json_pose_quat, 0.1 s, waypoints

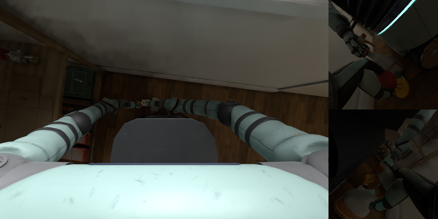R 307 67 218, 5 13 -99, 12 98 13, 60, tips 13 3 105, 18 76 105, 3 76 105. L 305 207 159, 7 -12 -99, -2 99 -12, 44, tips 13 -11 105, 17 -68 105, 4 -67 105. Base. Head 0 62. Camera 284 1 1036, -1 0 -100, 0 -100 0
{"right": {"position": [0.307, 0.067, 0.218], "rotation": [0.019, 0.063, 0.996, 0.066], "gripper": 0.060, "thumb": [0.013, 0.003, 0.105], "index": [0.018, 0.076, 0.105], "middle": [0.003, 0.076, 0.105]}, "left": {"position": [0.305, 0.207, 0.159], "rotation": [0.033, -0.012, 0.997, -0.062], "gripper": 0.044, "thumb": [0.013, -0.011, 0.105], "index": [0.017, -0.068, 0.105], "middle": [0.004, -0.067, 0.105]}, "base": [0.000, 0.000, 0.000], "head": [0.000, 1.082]}

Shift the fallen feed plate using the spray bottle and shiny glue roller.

{"right": {"position": [0.310, 0.067, 0.220], "rotation": [0.019, 0.080, 0.994, 0.065], "gripper": 0.061, "middle": [0.004, 0.077, 0.105]}, "left": {"position": [0.306, 0.207, 0.159], "gripper": 0.029, "thumb": [0.014, -0.040, 0.097], "index": [0.016, -0.049, 0.102], "middle": [0.005, -0.056, 0.102]}, "base": [0.000, 0.000, -0.001], "head": [-0.005, 1.074]}
